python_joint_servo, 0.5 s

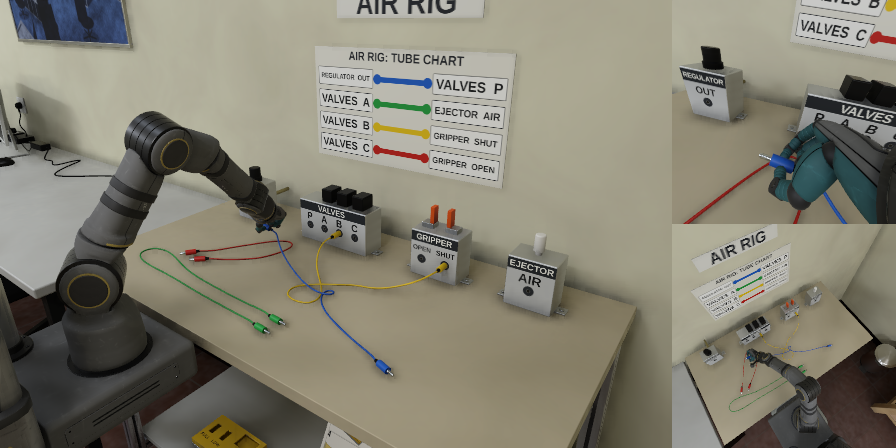R joints 35 28 39 112 67 8 -48, 559 90 56, 10 56 -82, 98 -18 -1, 2, tips 13 27 90, 16 46 91, 6 37 52. Torso joints 508. Base. Camera -292 -836 602, 71 58 -40, 62 -78 -3
arm.servo_j([0.617, 0.481, 0.686, 1.962, 1.170, 0.135, -0.831])
arm.gripper.move(0.002)
arm.move_thumb(0.013, 0.027, 0.090)
arm.move_index(0.016, 0.046, 0.091)
arm.move_middle(0.006, 0.037, 0.052)
torso.move(0.508)
base.move(0.000, 0.000, 0.000)

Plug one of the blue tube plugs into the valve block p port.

arm.servo_j([0.351, 0.348, 0.541, 2.049, 1.347, -0.340, -0.446])
arm.gripper.move(0.000)
arm.move_thumb(0.017, 0.045, 0.078)
arm.move_index(0.020, 0.028, 0.078)
arm.move_middle(0.006, 0.038, 0.052)
